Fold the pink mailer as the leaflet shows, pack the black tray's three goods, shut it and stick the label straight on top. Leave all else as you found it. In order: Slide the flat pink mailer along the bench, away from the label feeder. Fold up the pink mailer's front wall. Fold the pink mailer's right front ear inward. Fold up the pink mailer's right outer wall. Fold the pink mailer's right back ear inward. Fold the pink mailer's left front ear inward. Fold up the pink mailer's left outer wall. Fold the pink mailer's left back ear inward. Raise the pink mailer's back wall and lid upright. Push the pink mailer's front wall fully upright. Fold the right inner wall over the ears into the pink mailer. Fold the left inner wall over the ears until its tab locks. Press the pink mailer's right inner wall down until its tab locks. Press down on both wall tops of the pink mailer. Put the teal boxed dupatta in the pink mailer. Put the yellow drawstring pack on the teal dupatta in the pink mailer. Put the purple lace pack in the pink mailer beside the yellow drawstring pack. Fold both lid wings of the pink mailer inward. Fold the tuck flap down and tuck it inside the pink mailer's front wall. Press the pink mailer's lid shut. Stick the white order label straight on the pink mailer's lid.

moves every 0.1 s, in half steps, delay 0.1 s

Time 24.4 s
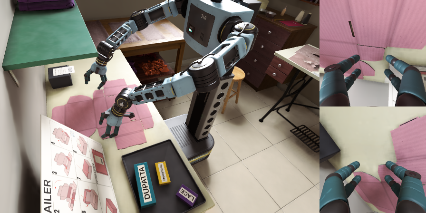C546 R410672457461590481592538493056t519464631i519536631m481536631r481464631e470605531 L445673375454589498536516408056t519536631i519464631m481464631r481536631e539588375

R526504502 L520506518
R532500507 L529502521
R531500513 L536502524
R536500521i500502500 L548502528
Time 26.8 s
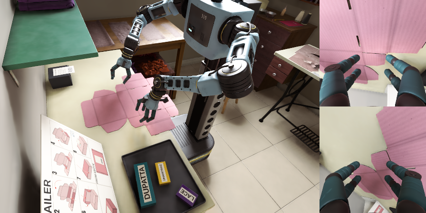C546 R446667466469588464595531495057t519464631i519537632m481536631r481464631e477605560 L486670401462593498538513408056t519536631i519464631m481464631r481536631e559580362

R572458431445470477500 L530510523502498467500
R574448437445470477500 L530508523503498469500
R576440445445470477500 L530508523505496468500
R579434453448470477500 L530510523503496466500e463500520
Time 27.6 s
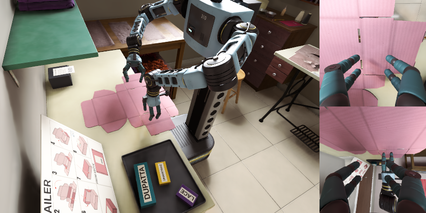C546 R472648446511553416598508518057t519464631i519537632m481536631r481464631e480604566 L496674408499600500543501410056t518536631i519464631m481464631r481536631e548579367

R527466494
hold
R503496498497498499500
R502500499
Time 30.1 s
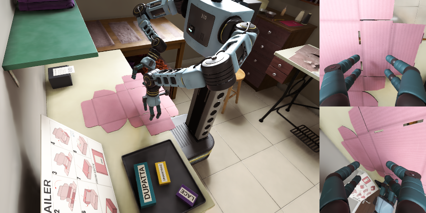C546 R478658457456574450583555507057t519464631i519537632m481536631r481464631e473601553 L496674408500600500543500410056t518536631i519464631m481464631r481536631e547579367

R535536597573480503500
R522518560544488501500
hold
R504502509
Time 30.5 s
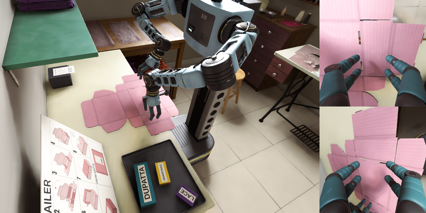C546 R483665473457588478579548537057t519464631i519537632m481536631r481464631e471599550 L496674408500600500543500410056t518536631i519464631m481464631r481536631e547579367

hold
R501500502502500499500
hold
R515502497 L498500511
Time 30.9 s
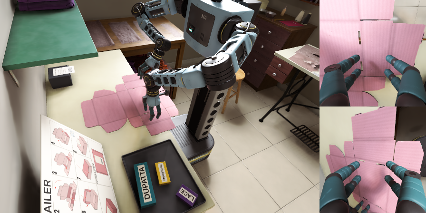C546 R483665474458588480580547538057t519464631i519537632m481536631r481464631e471599550 L496674408500600500543500410056t518536631i519464631m481464631r481536631e547579367

R549506490 L491504533
R582512485 L484506557
R603516480 L479508572
R610516480 L481510568
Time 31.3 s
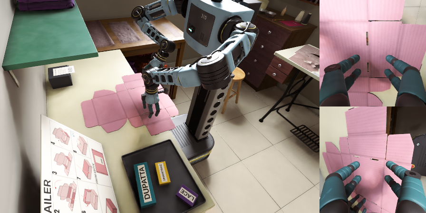C546 R492667472458588480580547538057t519464631i519537632m481536631r481464631e471603545 L494674414501600500543500410056t518536631i519464631m481464631r481536631e544580370

R612516479 L487514545
R597524482 L498520521
R561540487 L502526506
R527558494 L503524501
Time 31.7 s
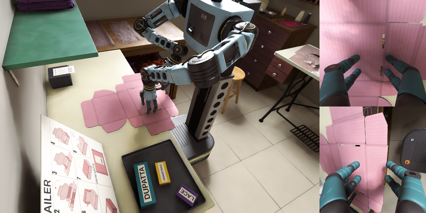C546 R510670469457588480580547538057t519464631i519537632m481536631r481464631e476614531 L492677421501600500543500410056t518536631i519464631m481464631r481536631e538583375

R504568499
R488562496 L503516501500502500500
R465540485
R453510477
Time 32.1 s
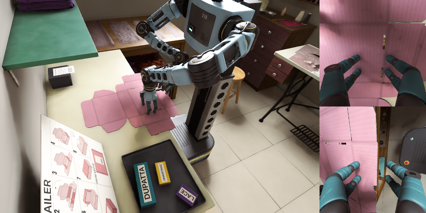C546 R510681468457588480580547538057t519464631i519537632m481536631r481464631e479618529 L492678422500600500543500410056t518537631i519465631m481465631r481537631e538584375

R458482481 Lt500499500r500499500
R474464486 Li500499500m500498500
R485450493501502494500 Lt500498500
R485444493504502492500
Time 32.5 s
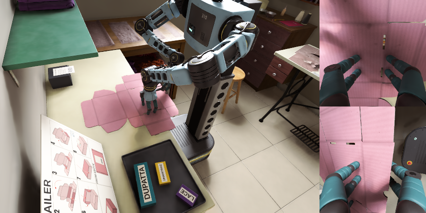C546 R504679465458589480580546538058t519464631i519538632m481538631r481464631e477615530 L492678422500600500543500410056t518537631i519464631m481465631r481537631e538584375

R479440490505500489500i500497499 Li500499501m500498501r500499501
R471442486507500488500i500496499m500496500 Lt501498500
R463448482505500487500i500495499
R455458477505500487500i500495499m500495499
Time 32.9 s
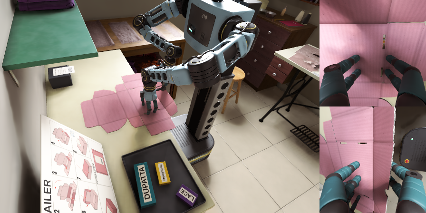C546 R501669463463591483583540539058t519464631i519539631m481539631r481464631e474611531 L492678422500600500543500410056t519536631i519464631m481465631r481536631e538584375

R449468475505500487500i500495499m500495499 Li500499501r500498501
R442480472507500488500m500494499
R439494471507500488500i500494500 Lt500499501i500499501m500497501
R441506470507500488500i500494500 Lt499499501
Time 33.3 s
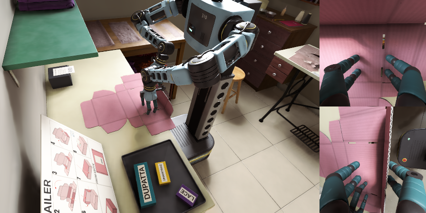C546 R492665459471595486585532541058t519464631i519538631m481538631r481464631e471606532 L492678422500600500543500410056t519536631i519464631m481464631r481536631e538584375

R445520472504502488500i500493500m500493500
R450528476504502488500 Li500499500
R460532481503500491500 Lr500499500
R471530486503500493500m500495500 Lt499500500
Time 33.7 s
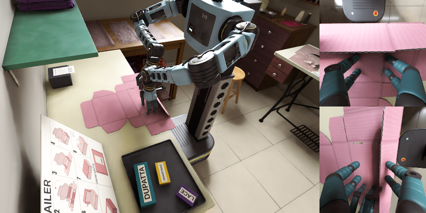C546 R484668455478597490588524541055t519464631i519535631m481536631r481464631e470604532 L492678421500600500543500410056t519535631i519463631m481464631r481536631e538584375

Lm500498500
hold
Ri500495500m500494500
L502516499t500501500i500501500
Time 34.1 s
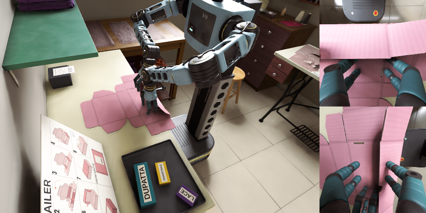C546 R482670454482598491588520542056t519464631i519536631m481537631r481464631e470604531 L492678422500600500543500410056t518535631i519463631m481463631r481536631e538584375

hold
R497502499499500503500
R513476505502500499500m500493501
R522450511506500491500i500495501
R521430510509502482500m500494500
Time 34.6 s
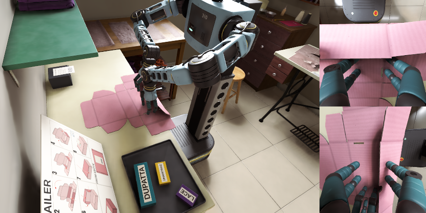C546 R482669454482598491588520542055t519464631i519535631m481536631r481464631e470604531 L492678422500600500543500410056t518536631i519464631m481464631r481536631e538584375

R501432516508500473500
R470448538498500470500i500499500
R454468553491498470500i500503500m500501500 Lm500499501
R463484545491500480500i500504500m500504500
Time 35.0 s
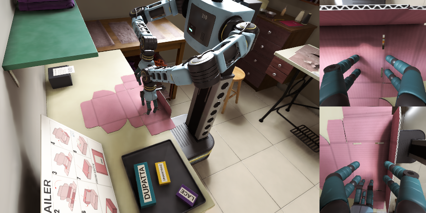C546 R483658457496600495590506543051t519464631i519532631m481531631r481464631e468600535 L492678422500600500543500410056t518536631i519463631m481463631r481536631e538584375

Rm500505500
R496500505 Lt501501501
hold
hold
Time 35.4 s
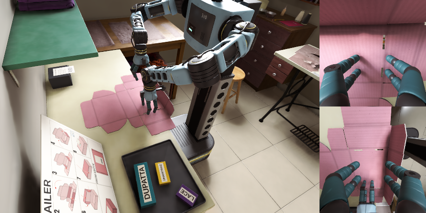C546 R479656463505599490590500543055t519464631i519535631m481535631r481464631e469598544 L492678422500600500543500410056t518536631i519464631m481464631r481537631e538584375

Lr500498500
hold
R501502497
Lt500501500
hold
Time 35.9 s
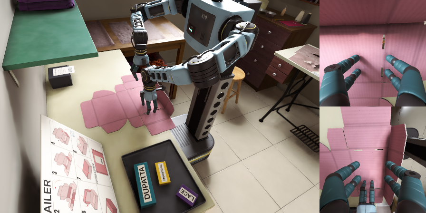C546 R479656463505599491590500543055t519464631i519535631m481535631r481464631e469598544 L492678422500600500542500409056t519536631i519464631m481464631r481536631e538584375

Lm500499500
R500500500
hold
R498500501 L503514498i500501501r500498501
R484500526497500499500 L503498498
R463500559496500501500 L504476499
R447500589491498501500 L511472526500498500500
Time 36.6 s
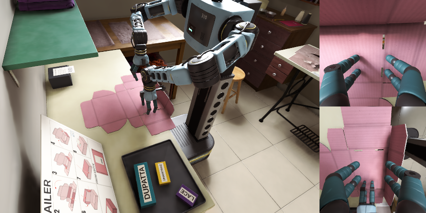C546 R478656464505599490590500543055t519464631i519535631m481535631r481464631e469598545 L492678422500600500542500409057t519536631i519463631m481464631r481536631e538584375

R445502603485498503500 L520476561t500499500r500501500e481488515
R451514606482498502500 L527490588500498500500i500500499m500501500e465498534
R463532605479498502500 L530500596500498500500
R479552597481498501500 L523508572i500499499
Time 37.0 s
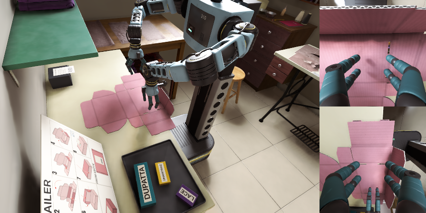C546 R469657480504598483590504543055t519464631i519535631m481535631r481464631e475594565 L494674429500600500543500410056t519536631i519465632m481463631r481535632e535582377

R499568590481498501500 L513514540
R529570577482498502500 L505516511
R557562562481498504500 L503518501
R573542518485498503500 L503520498
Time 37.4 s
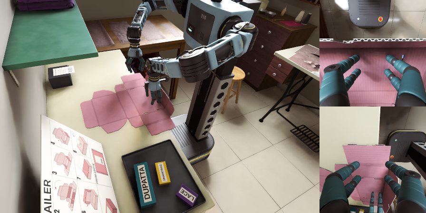C546 R467668495504596471589509544055t519464631i519535631m481535631r481464631e486589580 L496676439500600500544500410056t519536631i519464631m481464631r481536632e531584382

R571522469488498501500 L504520499
R527500433495498496500
R471482423502500492500e451530446 L503514498
R445474419505500487500
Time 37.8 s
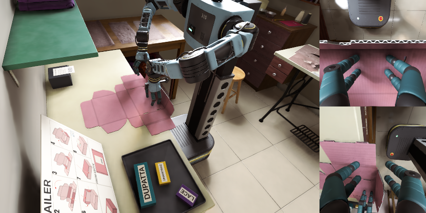C546 R478673494503593464589514544055t519464631i519535631m481535631r481464631e488590582 L497678439500600499544500410056t519536631i519464631m481464631r481536631e531586382

R448472414507500485500
R477480409507500485500
R502488407507500488500 Li500500501
R526496414503500491500 Lm500499501r500499500
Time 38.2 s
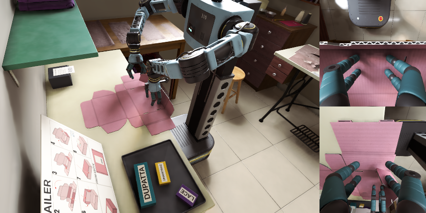C546 R470669480511594468590504544055t519464631i519535631m481537631r481464631e479596569 L497678439500600499544500410056t519536631i519464631m481464631r481536631e531586382

R546502425m500498500
R564512444
R576518462 Lt499499500
R561516480
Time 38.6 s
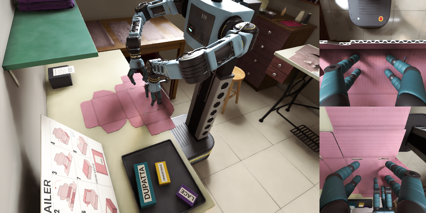C546 R476669467516594469590500545055t519464631i519535631m481536631r481464631e474601558 L497678439500600500544500410056t519536631i519464631m481464631r481536631e531586382

hold
hold
R502500499m500501500
hold
